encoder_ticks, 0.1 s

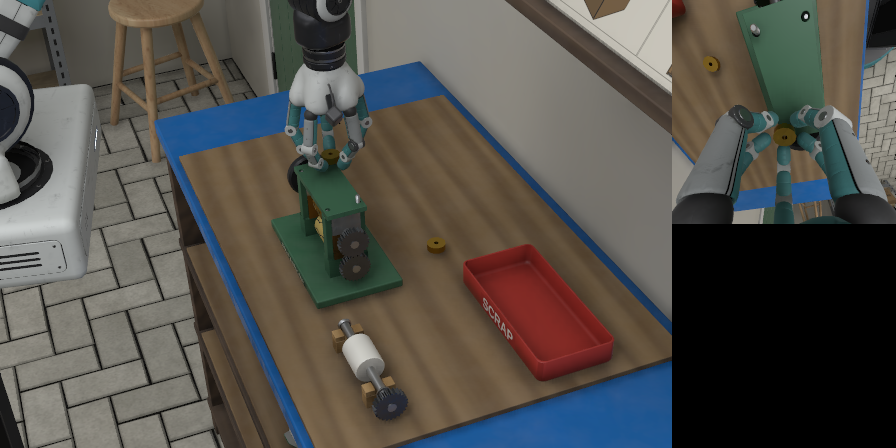R joints -33 35 111 0 35 -92, 473 275 152, 0 0 -100, -58 81 0, 34, tips 0 -25 147, 24 -7 146, 15 20 147, -15 20 146, -24 -8 146. Torso joints 780. Base. Camera 362 -1067 986, 7 81 -58, 99 -12 -6
1668,2442,3309,2052,2442,998,34,0,-25,147,24,-7,146,15,20,147,-15,20,146,-24,-8,146,780,0,0,2048

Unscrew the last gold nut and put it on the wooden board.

1667,2441,3310,2053,2441,1299,34,0,-25,147,24,-7,146,15,21,147,-15,20,146,-24,-8,146,780,0,0,2048
